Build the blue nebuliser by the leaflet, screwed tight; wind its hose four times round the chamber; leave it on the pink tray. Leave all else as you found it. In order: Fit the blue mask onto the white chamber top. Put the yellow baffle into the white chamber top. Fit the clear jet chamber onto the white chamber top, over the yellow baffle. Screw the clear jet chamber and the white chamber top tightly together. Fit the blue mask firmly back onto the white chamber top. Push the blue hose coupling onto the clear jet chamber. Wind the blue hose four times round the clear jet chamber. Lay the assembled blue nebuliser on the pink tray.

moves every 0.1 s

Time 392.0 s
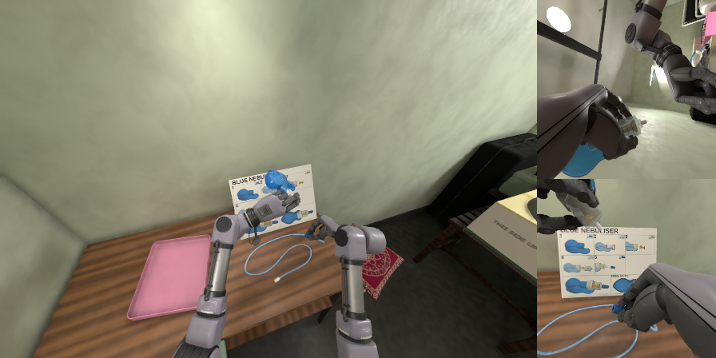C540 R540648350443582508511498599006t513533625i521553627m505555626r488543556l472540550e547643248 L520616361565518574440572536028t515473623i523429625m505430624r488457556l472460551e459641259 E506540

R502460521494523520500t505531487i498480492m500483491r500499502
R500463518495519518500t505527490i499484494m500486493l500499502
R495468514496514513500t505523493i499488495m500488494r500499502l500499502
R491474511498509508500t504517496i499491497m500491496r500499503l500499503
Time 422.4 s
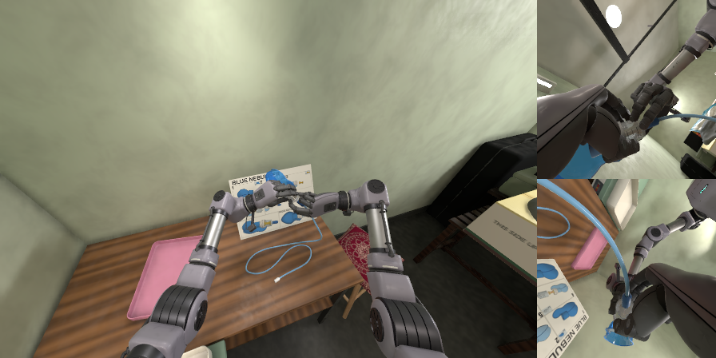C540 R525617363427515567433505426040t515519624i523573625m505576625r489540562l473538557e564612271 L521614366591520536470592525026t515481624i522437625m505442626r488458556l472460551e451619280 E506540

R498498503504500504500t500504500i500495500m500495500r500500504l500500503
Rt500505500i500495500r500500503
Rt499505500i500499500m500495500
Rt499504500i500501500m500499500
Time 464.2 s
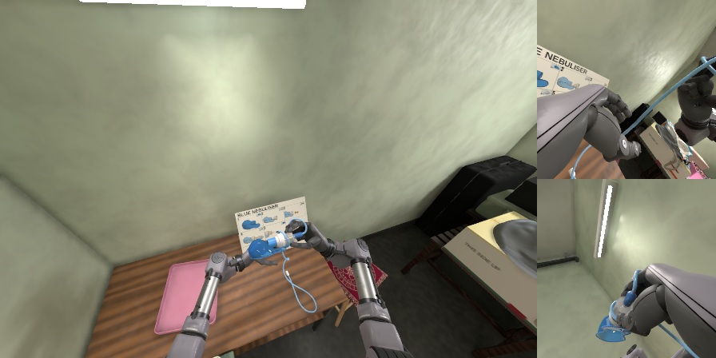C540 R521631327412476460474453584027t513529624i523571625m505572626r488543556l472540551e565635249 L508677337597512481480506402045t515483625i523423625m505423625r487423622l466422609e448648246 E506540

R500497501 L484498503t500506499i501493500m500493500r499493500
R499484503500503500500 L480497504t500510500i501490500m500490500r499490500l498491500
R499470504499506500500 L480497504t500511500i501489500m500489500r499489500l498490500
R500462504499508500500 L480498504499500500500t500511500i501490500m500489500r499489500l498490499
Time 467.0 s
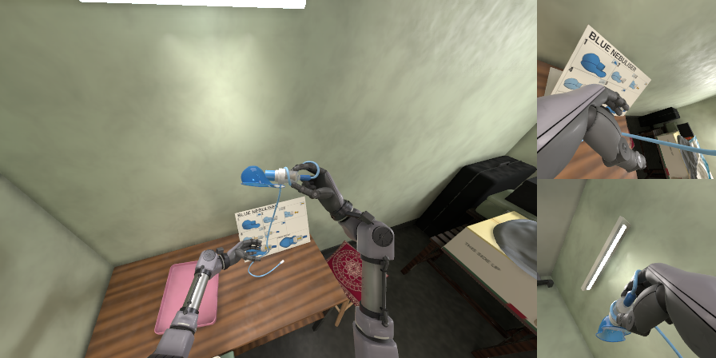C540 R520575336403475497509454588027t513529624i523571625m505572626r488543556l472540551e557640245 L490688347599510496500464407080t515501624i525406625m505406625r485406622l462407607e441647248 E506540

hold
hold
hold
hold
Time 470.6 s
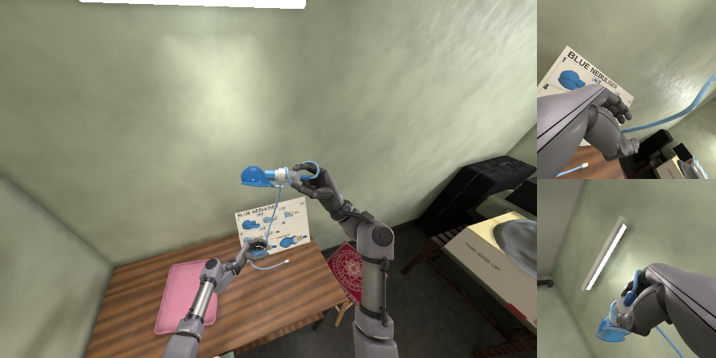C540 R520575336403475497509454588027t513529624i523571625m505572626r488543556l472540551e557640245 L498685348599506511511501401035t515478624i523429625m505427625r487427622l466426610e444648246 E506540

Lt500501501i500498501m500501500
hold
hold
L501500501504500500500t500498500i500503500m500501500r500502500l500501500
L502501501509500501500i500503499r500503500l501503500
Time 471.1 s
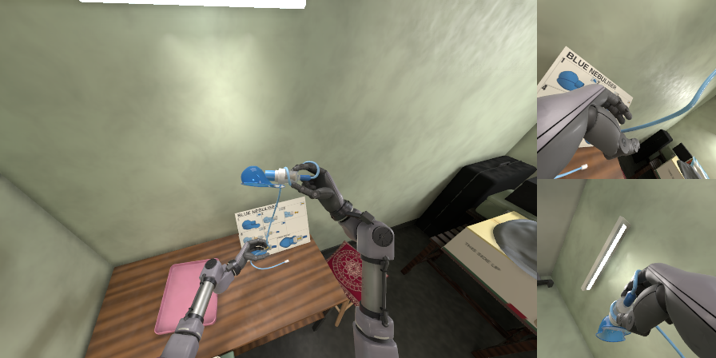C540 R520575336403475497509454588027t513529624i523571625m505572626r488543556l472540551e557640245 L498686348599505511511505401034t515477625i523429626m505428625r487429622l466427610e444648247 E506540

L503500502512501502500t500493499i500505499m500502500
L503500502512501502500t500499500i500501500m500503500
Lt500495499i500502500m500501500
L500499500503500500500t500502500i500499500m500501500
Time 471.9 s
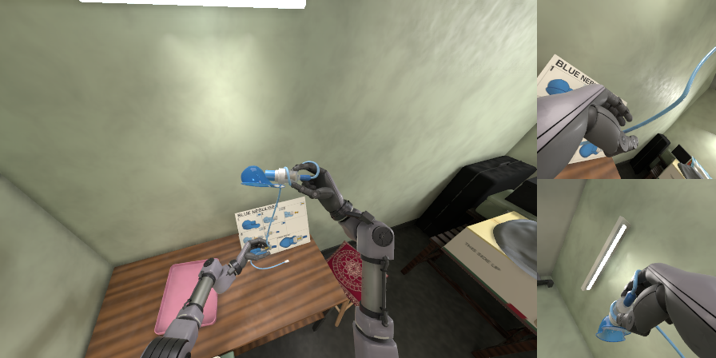C540 R520575336403475497509454588027t513529624i523571625m505572626r488543556l472540551e557640245 L499685348599506511510518402024t515472624i522434625m505433625r488434622l468432610e443642255 E506540

Lt500495500i500504500m500505500r500505500l501505500
Lt500496500i500504500m500505500r500505500l501506500
Li500504500m500505500r500505500l501506500
Lt500496500i500504500m500505500r500505500l501506500
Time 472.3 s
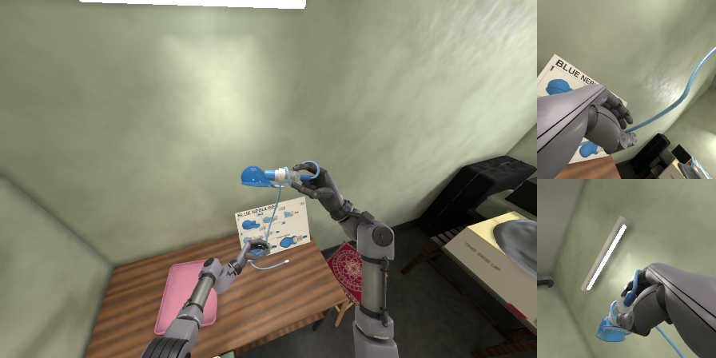C540 R520575336403475497509454588027t513529624i523571625m505572626r488543556l472540551e557640245 L499685348599506511510518402014t515468624i522439625m505440625r488440622l469439610e443642255 E506540

Lt500496500i500504500m500505500r500505500l501506500
Lt500496500i500504500m500505500r500505500l501506500
Lt500495500i500505500m500505500r500505500l501506500
Lt500495500i500505500m500505500r500505500l501506500
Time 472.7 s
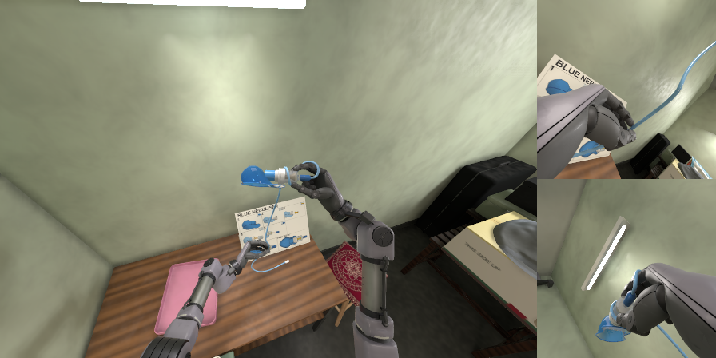C540 R520575336403475497509454588027t513529624i523571625m505572626r488543556l472540551e557640245 L499685348599506511510518402004t515464625i521444625m505445626r489446622l471447610e443642255 E506540

Lt500495500i500505500m500506500r500505500l501506499
Lt500493499i499506499m500506499r500506500
Lt500492499i499507499m500507499r500505500
Lt500496499i499507499
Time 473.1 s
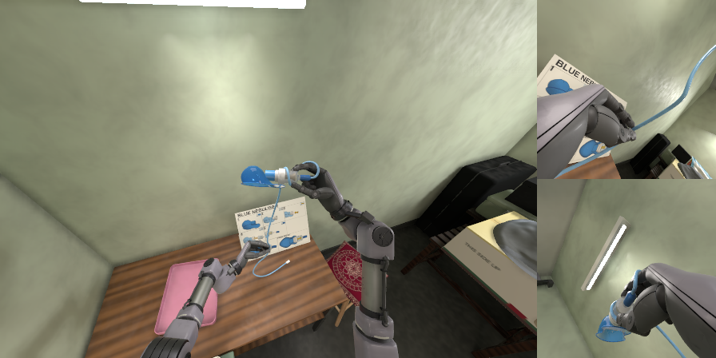C540 R520575336403475497509454588027t513529624i523571625m505572626r488543556l472540551e557640245 L499685348599506511510518402001t515464626i521447626m505448627r489452622l472452609e443642255 E506540

Lt500493498i500504499m500504498
Lt501486496i499506498m500505497
Lt501480494i499507497m500506497
Lt502477492i499509496m500507496
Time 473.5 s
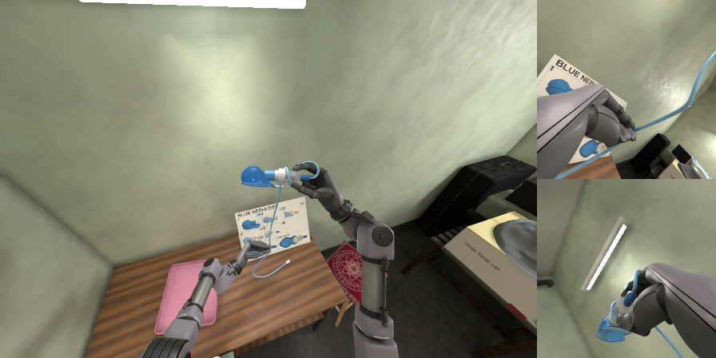C540 R520575336403475497509454588027t513529624i523571625m505572626r488543556l472540551e557640245 L499685348599506511510518402000t515464626i521449626m505449627r489453622l472452609e443642255 E506540

hold
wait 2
Lt502479493i499507497m500506497r500499500l500499501
Lt501488496i500497500m500500498r499494500l499494501
Lt500499498i501492500m500492499r499489500l498488500
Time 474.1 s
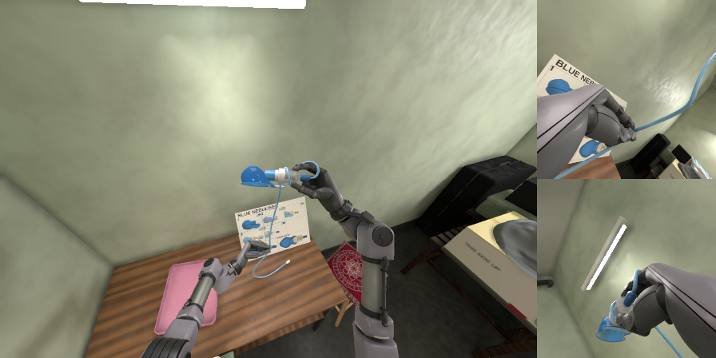C540 R520575336403475497509454588027t513529624i523571625m505572626r488543556l472540551e557640245 L499685348599506511510518402001t515464626i521448626m505448626r489450622l471448610e443642255 E506540

Lt500504498i501493499m500489499r499487500l498490500
Lt500506499i501489499m500491499l499494500
Li501491499l499495500
Lt500502500i500496500m500499500r500498500
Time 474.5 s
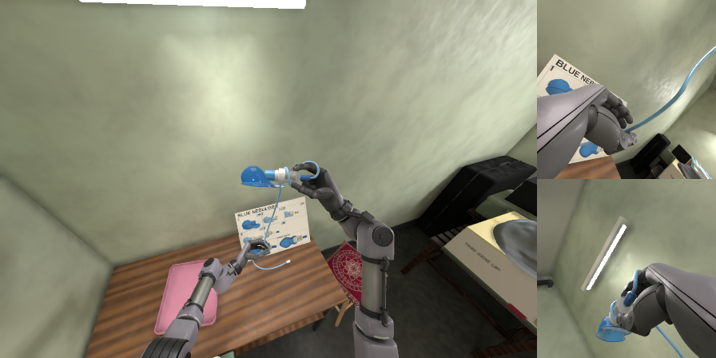C540 R520575336403475497509454588027t513529624i523571625m505572626r488543556l472540551e557640245 L499685348599506511510518402017t515469624i522437625m505437625r488438622l469438609e443642255 E506540

hold
L501501500
L503501500
L504500500t500497500i500501500m500503500r500504500l501504500
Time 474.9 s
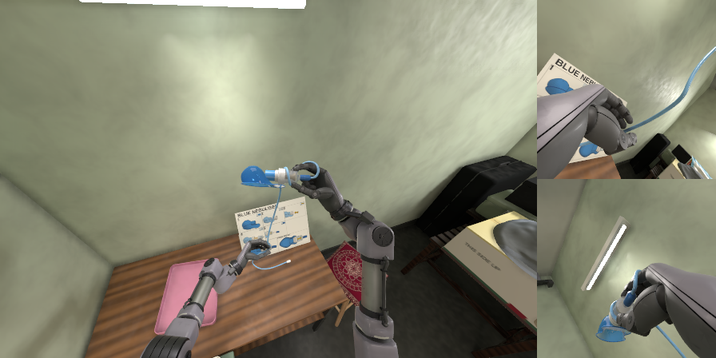C540 R520575336403475497509454588027t513529624i523571625m505572626r488543556l472540551e557640245 L500686348599506511510518402016t515468624i522438625m505438625r488438622l469437609e444641256 E506540

L503500500t500495500i500504500m500505500r500505500l501505500
Lt500495500m500505500r500505500l501505500
Lt500496500i500504500m500505500r500505500l501506500
Lt500496500i500504500m500505500r500505500l501505500
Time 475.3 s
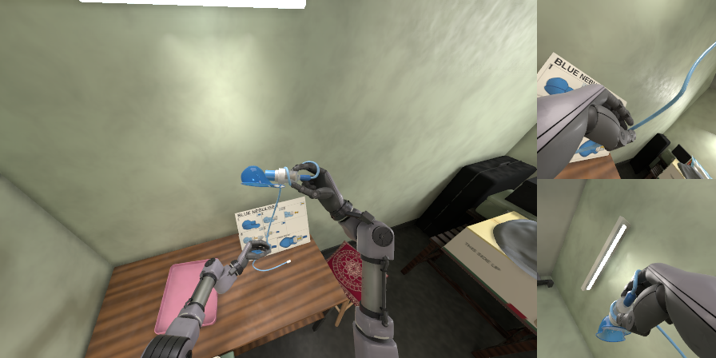C540 R520575336403475497509454588027t513529624i523571625m505572626r488543556l472540551e557640245 L500686348599506511510518402005t515463624i521442625m505444626r488444622l470444610e444641256 E506540

Lt500496500i500504500m500505500r500506500l501506500
Lt500495500i500504500m500506500r501506500l501506500
Lt500494500i500505500m500506499r501506500l501505500
Lt500492499i499505500m500507499
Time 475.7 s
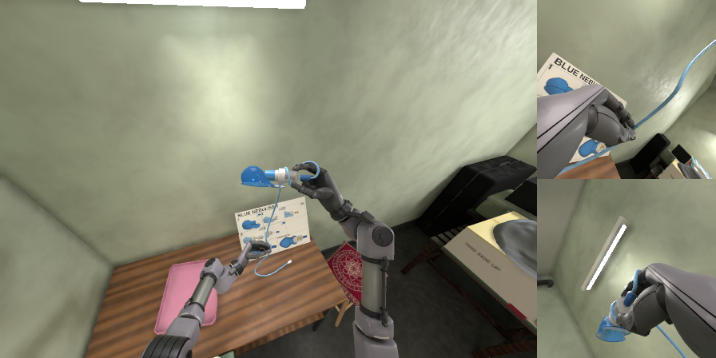C540 R520575336403475497509454588027t513529624i523571625m505572626r488543556l472540551e557640245 L500686348599506511510518402001t515462626i521445626m505447627r489452622l471450610e444641256 E506540

Lt500496499i499507499
Li499508498m500504498
Lt501488497i500506498m500506497
Lt501482494i499507497m500507496
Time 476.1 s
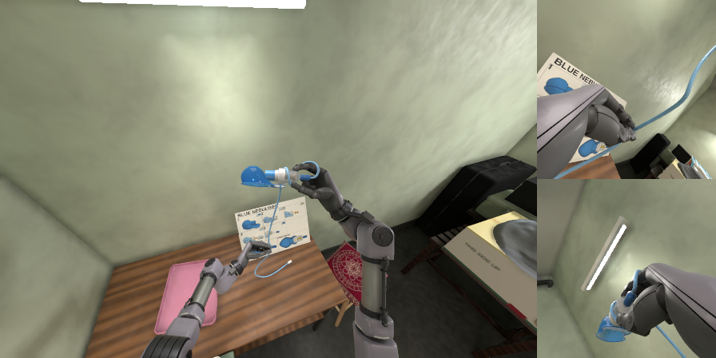C540 R520575336403475497509454588027t513529624i523571625m505572626r488543556l472540551e557640245 L500686348599506511510518402000t515463626i521447626m505449627r489453622l472451610e444641256 E506540

Lt502477492i499509496m500508496
Li499510496
Lt502479493
hold
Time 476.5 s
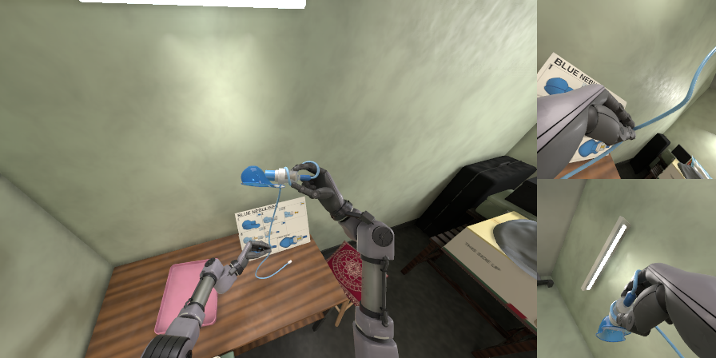C540 R520575336403475497509454588027t513529624i523571625m505572626r488543556l472540551e557640245 L500686348599506511510518402000t515462626i521447626m505449627r489453622l472451610e444641256 E506540

hold
hold
hold
R501495509502505501500 L510497497495504500500
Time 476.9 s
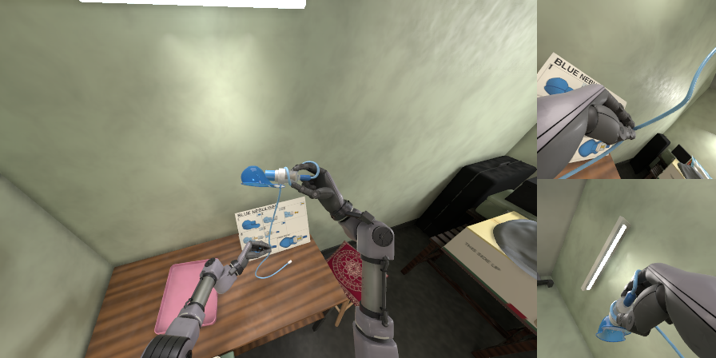C540 R520575336403474497509454588027t513529624i523571625m505572626r488543556l472540551e557640245 L500686348599506511510518402000t515461626i521447626m505448627r489453622l472451610e444641256 E506540

R502491520504509501500 L519493494489509500500
R503487529507513500500 L527490490485513500500
R504487533509516499500 L528489490484513500500
R503488535510519496500 L526488488485513500500
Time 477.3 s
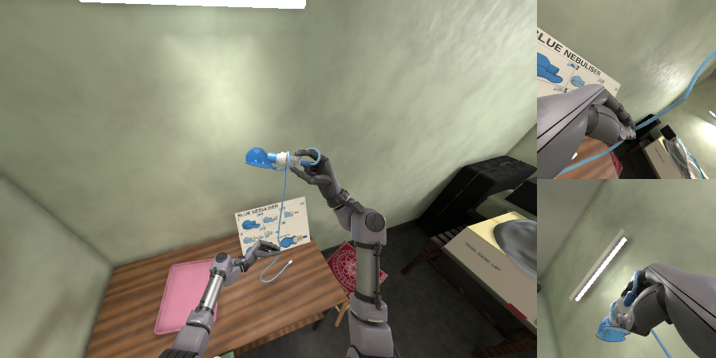C540 R521570349404474513526445579027t513529624i523571625m505572626r488543556l472540551e555635250 L511682344600506492493497400000t515461626i521447626m505448627r489453622l472451610e450645250 E506540

R502492535510521492500 L521490488487511500500
R501496533510521489500 L514492491490509499500
R502499530509520486500 L509493496493506499500
R503502527508520484500 L507494497495505499500
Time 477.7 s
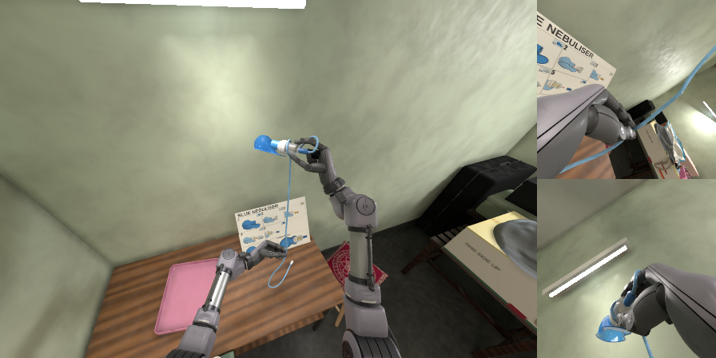C540 R522569363408487537535430562027t513529624i523571625m505572626r488543556l472540551e553628256 L517678340598503480481484403000t515461626i521447626m505449627r489453622l472451610e453645250 E506540

R503503524507519483500 L506495497496505499500
R504507523506518483500 L504497497497505500500
R505508523506518482500 L502499499498504501500
R508512522505518481500 L500501499498503502500
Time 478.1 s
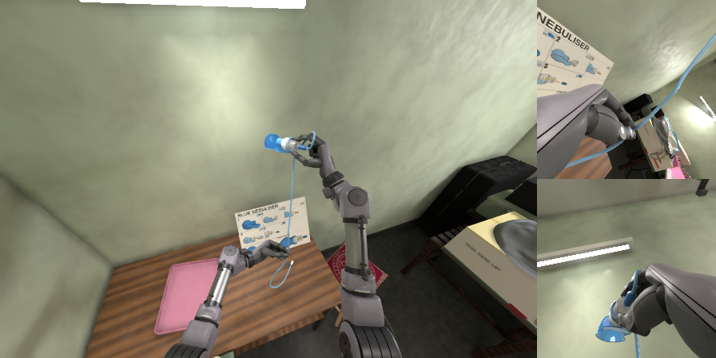C540 R524573373420505559529417547027t513529624i523571625m505572626r488543556l472540551e551624260 L518677339597502474475480405000t515461626i521447626m505449627r489453622l472451610e454643252 E506540

R511515521504517480500 L497503498498503503500
R515519520502516480500 L494505499498503505500
R517522520501516480500 L491507501499503506500
R519526519499516479500 L489510502500502508500
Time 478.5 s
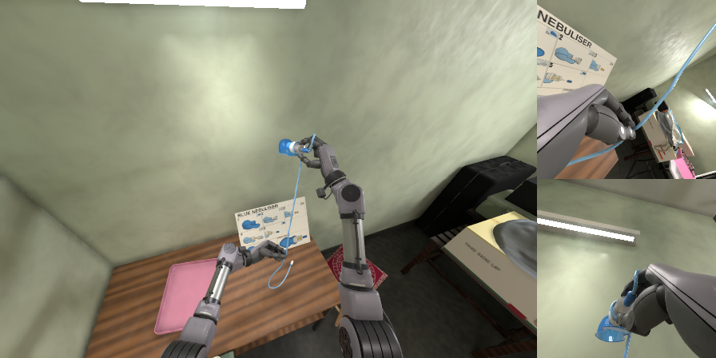C540 R531582382439524576514409539027t513529624i523571625m505571626r488543556l472540551e551622261 L515680339595509470473476407000t515461626i521447626m505449627r489453622l472451610e453642253 E506540

R519529518498515479500 L487512502500502508500
R518530516496512478500 L488512502501502509500
R517531515495510477500 L487512503502502510500
R517529511493508477500 L488512503502502510500
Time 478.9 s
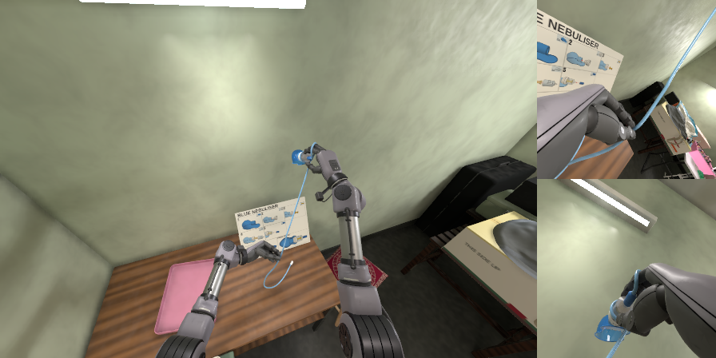C540 R539595389462544582492411544027t514529624i523571625m505571626r488543556l472540551e551620262 L510685339592521468474474407000t515461626i521447626m505449627r489453622l472451610e452641255 E506540

R518530509492508476500 L489512502503502510500
R519529507490507476500 L492511503504502510500
R520527505489505477500 L495510502504503509500
R522524503487505478500 L497508502505503509500
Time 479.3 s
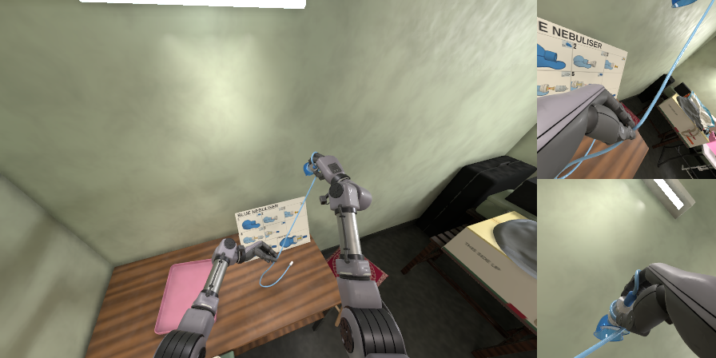C540 R548608391487564576469425558027t514529624i523571625m505571626r488543556l472540551e551617264 L507690340588535467474476407000t515461626i521447626m505449627r489453622l472451610e452639257 E506540

R522522500486505479500 L499506503506503509500
R523520497485505479500 L501506502507504509500
R524519495483505480500 L503504503507504508500
R525516492482505481500 L504504502508505508500
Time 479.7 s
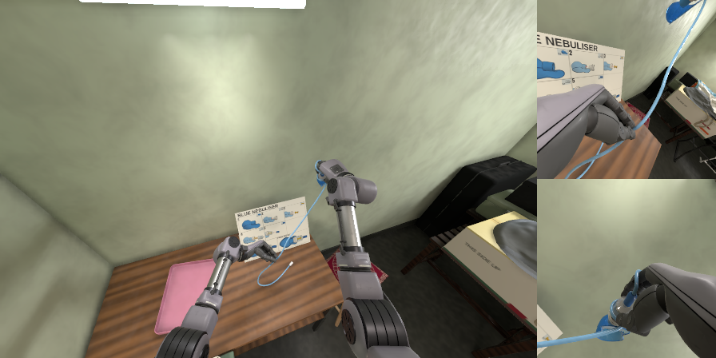C540 R559617389512579560455450574027t514529624i523571625m505571626r488543556l472540551e551612267 L507693341581548466472482406000t515461626i521447626m505449627r489453622l472451610e454638258 E506540

R525515488481505482500 L505503502509505507500
R525513485481506483500 L506503503509505507500
R525511482480507484500 L507503503510504507500
R524510479479507486500 L507503503510504507500
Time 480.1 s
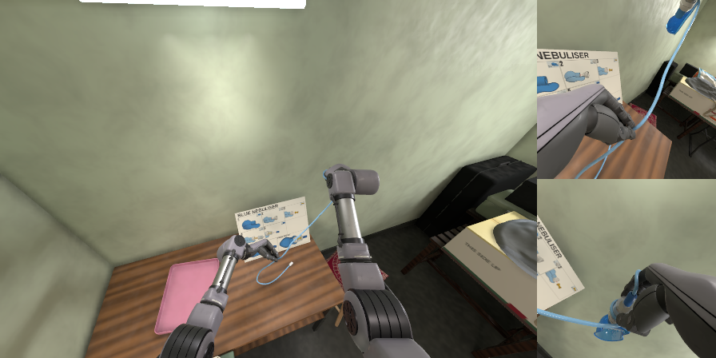C540 R570623382535587535454483587027t514529624i523572625m505571626r488543556l472540551e552606269 L509694342573560468467491406000t515461626i521447626m505449627r489453622l472451610e457636259 E506540

R522510476478508488500 L507505502510504506500
R519510475479508490500 L505505503509503505500
R515510476482507493500 L503506502508502505500
R511511478484506496500 L501507501507501504500
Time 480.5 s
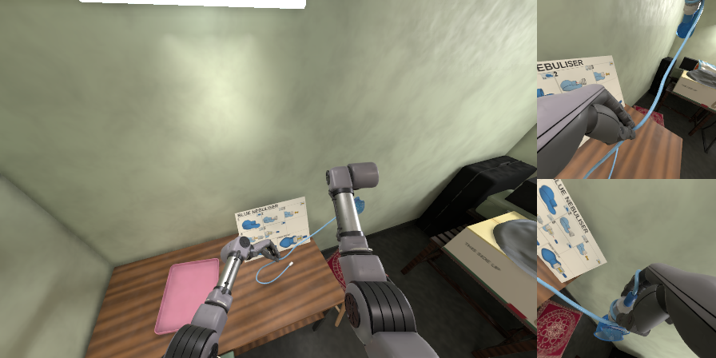C540 R578627371548587507463513592027t514529624i523572625m505571626r488543556l472540551e552601271 L511697344567569474463500407000t515461626i521447626m505449627r489453622l472451610e459636259 E506540

R507509481487505497500 L500506501506501503500
R503505489492503498500
R501502495
L500501500
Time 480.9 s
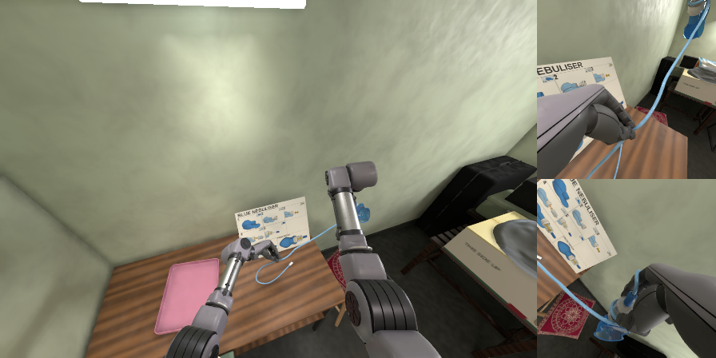C540 R580629366550587497467523592027t514529624i523572625m505571626r488543556l472540551e552600271 L511698344566571476463503407000t515461626i521447626m505449627r489453622l472451610e460636259 E506540

hold
hold
hold
hold
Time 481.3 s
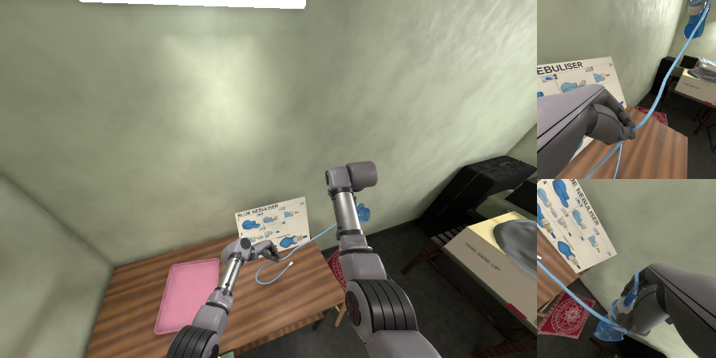C540 R580629366550587497467523592027t514529624i523572625m505571626r488543556l472540551e552600271 L511698344566571476463503407000t515461626i521447626m505449627r489453622l472451610e460636259 E506540

hold
hold
hold
R501508489493503500500 L497505501503500502500
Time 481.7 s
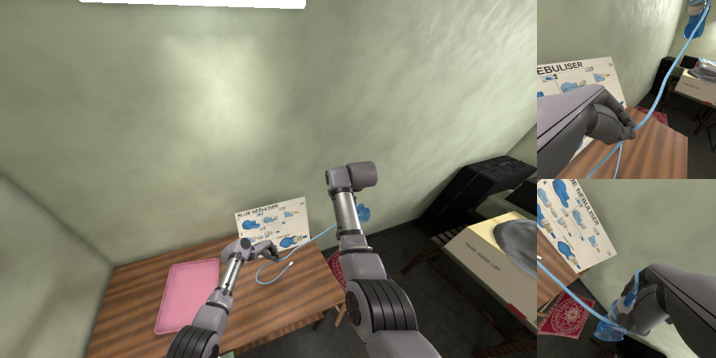C540 R580629366550587496467523592027t514529624i523572625m505572626r488543556l472540551e552600271 L511698344566571476463503407000t515461626i521447626m505449627r489453622l472451610e460636259 E506540

R501518477486506500500 L493511501506499504500
R498528467481507501500 L487520499507497505500
R494535464479507503500 L483525496506496505500
R491541463479507506500 L480529493505496506500
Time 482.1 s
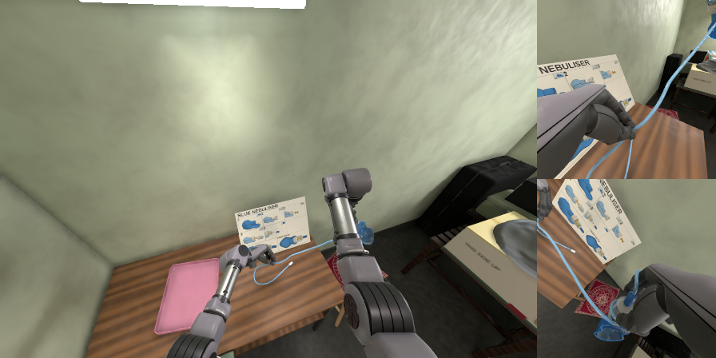C540 R579641352546583469475546585027t514529624i523572625m505572626r488543556l472540551e551602271 L505707344561578485466509406000t515461626i521447626m505449627r489453622l472451610e458639256 E506540

R490546463480506508500 L479530492504496506500
R491550462482506510500 L477532491503495506500
R491550464484506512500 L477530491503495506500
R490550465486506513500 L475526493502496506500
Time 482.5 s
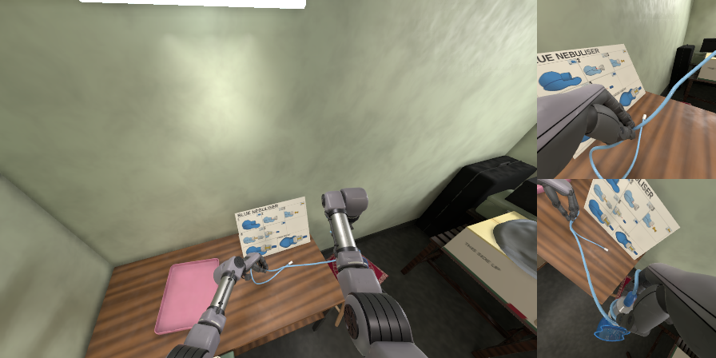C540 R574661336530578445473562574027t514529624i523572625m505572626r488543556l472540551e552609268 L495720340555583493471511405000t515461626i521447626m505449627r489453622l472451610e456643251 E506540

R487550465487506515500 L472523494502496506500
R482548466489507517500 L468518496502496505500
R479547466489507518500 L465515497502496505500
R475545467490507519500 L463510499502496504500
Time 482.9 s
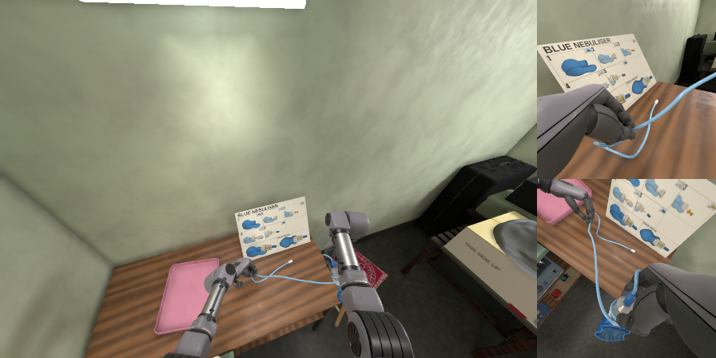C540 R565681321506572431464566566027t514529624i523572625m505572626r488543556l472540551e555619263 L482727339549587498476511404000t515461626i521447626m505449627r489453622l472451610e451646249 E506540

R471542467490508520500 L461505503503496504500
R467539467491509521500 L461502504503496504500
R465537466491510522500 L462500505503496504500
R462532465490511524500 L466497507502496503500
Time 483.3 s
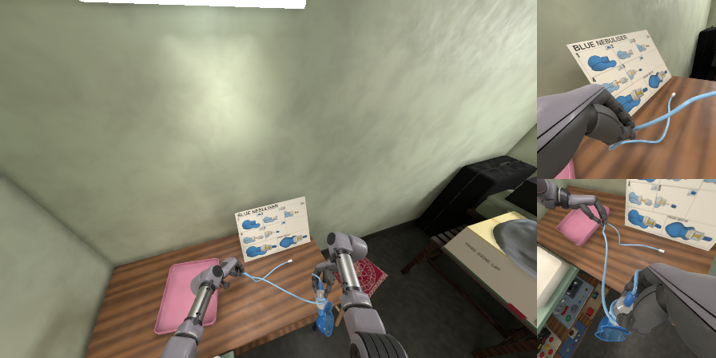C540 R550696307477560423453562563027t514529624i523572625m505572626r488543556l472540551e557630255 L466728341545589504480514403000t515461626i521447626m505449627r489453622l472451610e443648246 E506540

R460528465490512525500 L470495508502496502500
R460521466490513525500 L476494510502496502500
R462515467489513525500 L481495510502497501500
R464509468488513526500 L489496510502497500500
